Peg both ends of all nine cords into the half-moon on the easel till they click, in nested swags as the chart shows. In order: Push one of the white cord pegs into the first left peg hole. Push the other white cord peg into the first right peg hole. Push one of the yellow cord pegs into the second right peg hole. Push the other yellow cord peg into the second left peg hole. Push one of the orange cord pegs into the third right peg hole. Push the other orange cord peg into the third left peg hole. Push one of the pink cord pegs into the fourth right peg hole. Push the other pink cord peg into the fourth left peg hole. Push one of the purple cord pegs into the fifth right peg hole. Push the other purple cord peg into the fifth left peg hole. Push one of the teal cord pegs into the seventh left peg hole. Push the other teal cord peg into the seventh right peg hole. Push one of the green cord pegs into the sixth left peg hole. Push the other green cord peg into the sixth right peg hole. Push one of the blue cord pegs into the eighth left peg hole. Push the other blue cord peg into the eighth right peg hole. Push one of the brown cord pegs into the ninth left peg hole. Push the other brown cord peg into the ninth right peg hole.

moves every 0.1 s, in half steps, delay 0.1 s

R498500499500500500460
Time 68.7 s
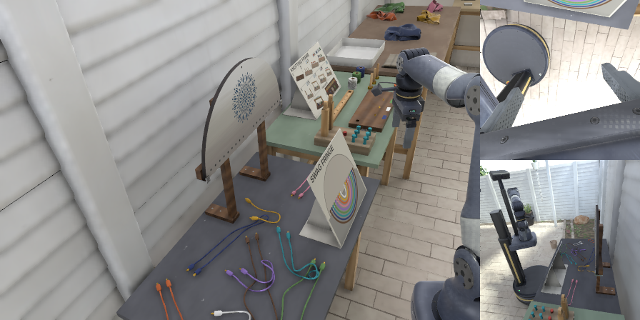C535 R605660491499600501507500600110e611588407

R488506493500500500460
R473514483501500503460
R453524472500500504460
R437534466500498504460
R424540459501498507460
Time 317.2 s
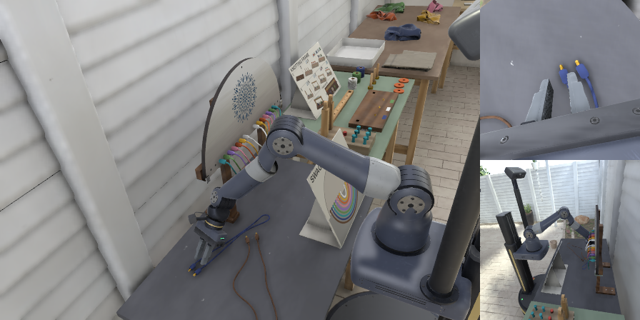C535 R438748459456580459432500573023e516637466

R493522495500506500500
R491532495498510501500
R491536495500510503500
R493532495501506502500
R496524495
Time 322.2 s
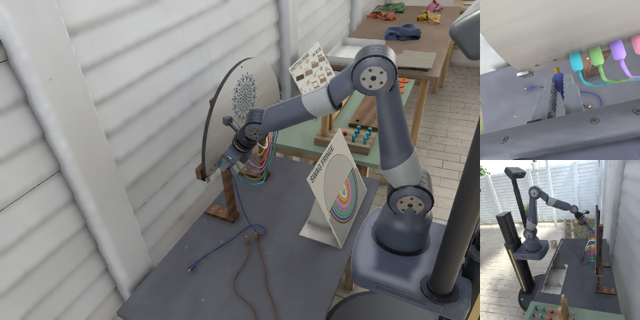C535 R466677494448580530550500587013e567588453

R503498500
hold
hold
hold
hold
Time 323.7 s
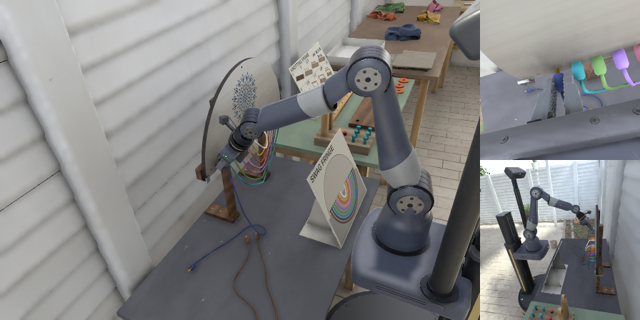C535 R463677496448580530550500587013e564589454

R494498505
R492498506
R489498506
R488498507
R488498507
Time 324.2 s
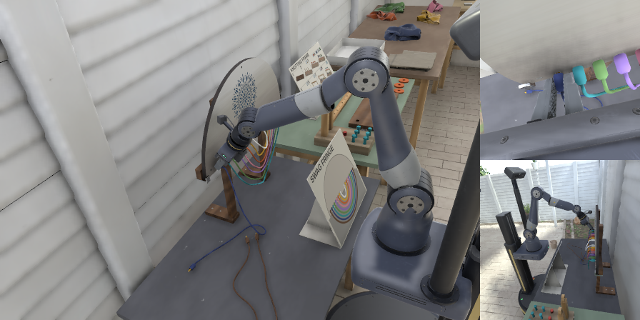C535 R462677497449581530550500586013e563590454

R488498507
hold
R486498508
R489498506
R494498505
R497498503
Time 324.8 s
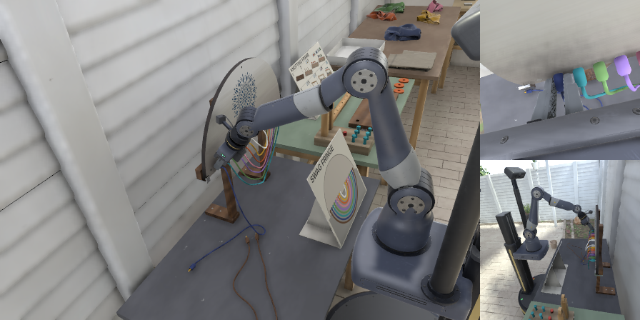C535 R462677497450581529550500587013e562591455

R502498499
R504498499
hold
hold
hold
R502498499500500500510
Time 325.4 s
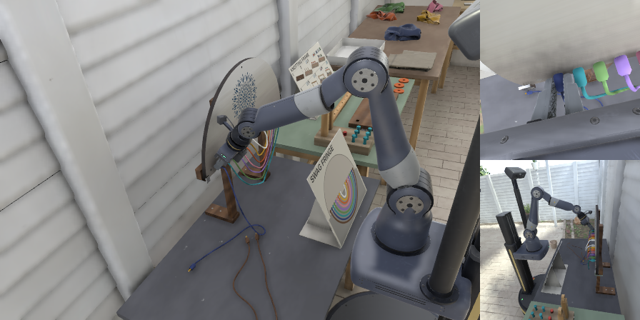C535 R462677497448580530550500587013e563590454

R502498499500500500506
hold
R503498500
R503496500
R507492499
R512486496
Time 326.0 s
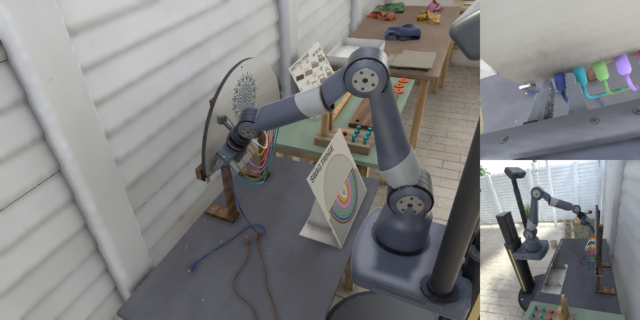C535 R462677497448580530550500587019e563590454

R519478485
R520476471500498500517
R513498443497492497500
R503526421497484493500
R489556419497476490500
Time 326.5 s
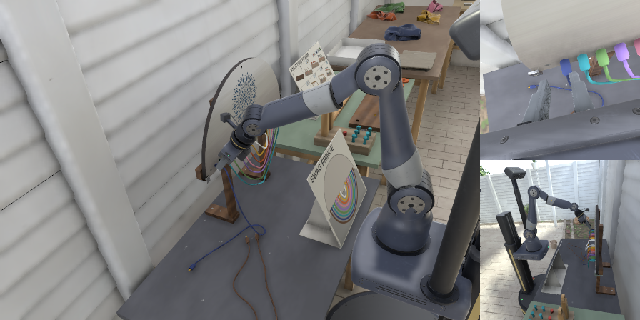C535 R465674489448581528548500588033e568588451

R478574431497470490500
R471588444495466491500
R467590455497466493500
R463594463498464494500
R461594470497462497500
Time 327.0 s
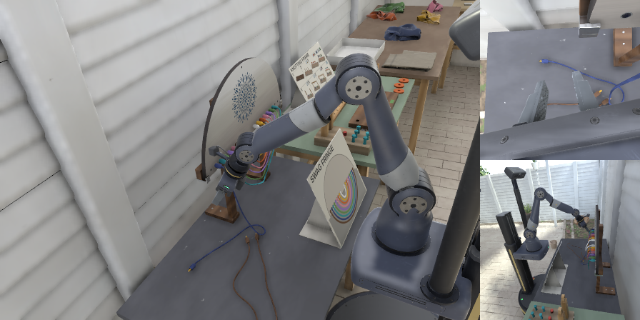C535 R458694472450586512522499598036e555593451

R461592477497464500500
R458592480497464503500
R455590482498462504500
R453590486498462507500
R451590493498466510500
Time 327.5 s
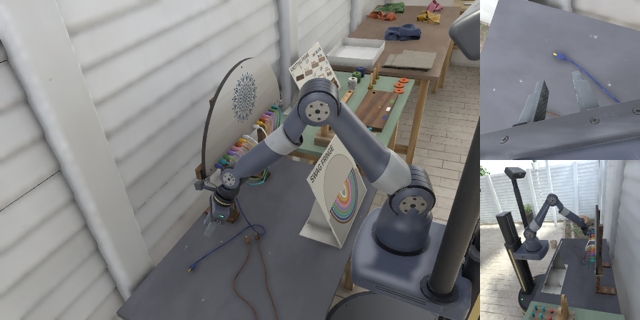C535 R446720465450586493487501599036e534609456

R453586496497468512500
R461578496497472512500
R469566494498478510500
R479548493498486507500
R489530496498490507500
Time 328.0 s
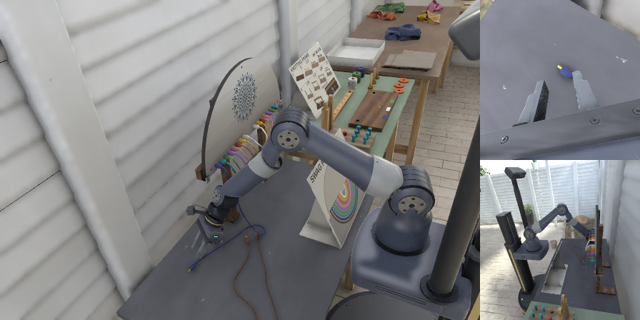C535 R434744463447581477460501592036e518631462

R497514497
hold
hold
hold
R497510503
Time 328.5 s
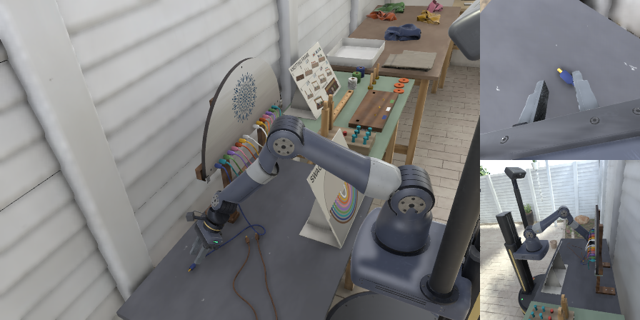C535 R433748462445580474456500590036e516635464

R493522503
R490532500500498500500
R489534499
R489530499
R493524498500500500500
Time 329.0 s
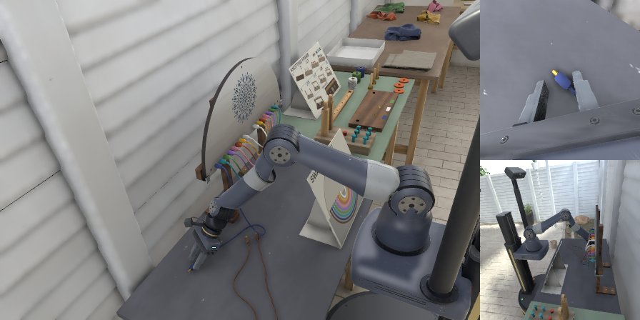C535 R430756463446580473456500590036e513642464

R499514498
R500506500
hold
hold
R501498502500500500464
